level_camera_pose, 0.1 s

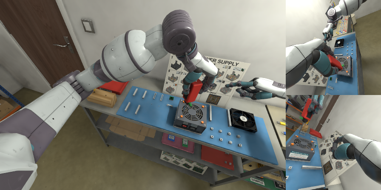R 493 472 416, -34 88 33, -63 -48 61, 0, tips 44 96 117, 40 136 149, 7 50 80. L 206 358 347, -2 100 2, -98 -1 -21, 36, tips 21 -28 153, 30 -85 154, 5 -85 155. Base. Head 14 48. Camera 1517, 0 75 67, 100 0 0
R623618354466588533437452561000t500500500i500500500m500500500 L551589337498600502402499479036t500500500i500500500m500500500 B500500500 E500500

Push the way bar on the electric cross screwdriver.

Ri500500501 L550589337498600502407499463021t501471492i500518495m501512496
